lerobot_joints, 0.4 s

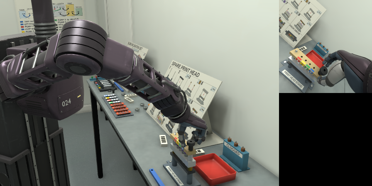R joints 115 15 -131 103 76 -19 53, 496 67 155, -3 6 -100, 66 75 3, 37, tips 13 15 104, 20 64 105, 5 64 105, -8 34 55, -18 32 50. Torso joints 714. Base. Camera 676 -637 559, -42 85 -33, 90 43 -3
{"j1.pos": 115.0, "j2.pos": 15.0, "j3.pos": -131.5, "j4.pos": 102.6, "j5.pos": 75.9, "j6.pos": -19.5, "j7.pos": 53.4, "grip.pos": 45, "thumb_x.pos": 12.5, "thumb_y.pos": 14.9, "thumb_z.pos": 104.2, "index_x.pos": 20.5, "index_y.pos": 64.0, "index_z.pos": 105.4, "middle_x.pos": 5.3, "middle_y.pos": 64.1, "middle_z.pos": 105.3, "ring_x.pos": -8.3, "ring_y.pos": 33.9, "ring_z.pos": 55.2, "little_x.pos": -17.5, "little_y.pos": 32.3, "little_z.pos": 50.1, "t1.pos": 714.4, "forward.pos": 0.0, "left.pos": 0.0, "turn_left.pos": 0.0}

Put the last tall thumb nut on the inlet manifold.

{"j1.pos": 115.3, "j2.pos": 18.0, "j3.pos": -125.0, "j4.pos": 103.9, "j5.pos": 84.0, "j6.pos": -25.6, "j7.pos": 43.4, "grip.pos": 46, "thumb_x.pos": 12.7, "thumb_y.pos": 14.7, "thumb_z.pos": 104.2, "index_x.pos": 21.0, "index_y.pos": 64.8, "index_z.pos": 105.3, "middle_x.pos": 5.5, "middle_y.pos": 64.8, "middle_z.pos": 105.4, "ring_x.pos": -8.3, "ring_y.pos": 33.9, "ring_z.pos": 54.7, "little_x.pos": -18.1, "little_y.pos": 32.4, "little_z.pos": 49.5, "t1.pos": 713.6, "forward.pos": 0.0, "left.pos": 0.0, "turn_left.pos": 0.0}
